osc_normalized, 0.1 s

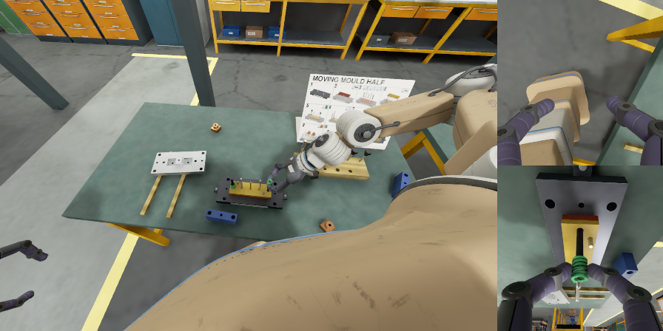R 303 -216 110, 27 48 -84, -86 50 1, 13, tips 0 -16 146, 0 14 146. L 289 417 172, 0 0 -100, 98 -18 0, 58, tips 0 38 145, 0 -37 146. Base. Head -24 56. Camera 80 -29 632, 51 -23 -83, -41 -91 0

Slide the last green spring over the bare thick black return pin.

[0.000, 0.000, -0.056, 0.000, 0.000, 0.000, 1.00, 0.000, 0.000, 0.000, 0.000, 0.000, 0.000, 0.000, 0.000, 0.000, 0.000, 0.000, 0.000, 0.07, 0.000, 0.000, 0.000, 0.000, 0.000, 0.000, 0.000, 0.000, 0.000, 0.000, 0.000]
